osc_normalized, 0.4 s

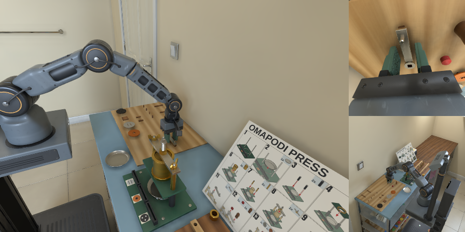R 603 -135 28, 0 0 -100, -100 1 0, 32. Base. Camera 251 -761 557, 44 75 -49, 88 -48 5

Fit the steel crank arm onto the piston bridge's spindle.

[0.000, 0.000, 0.000, 0.000, 0.000, 0.000, 0.82, 0.000, 0.000, 0.000]
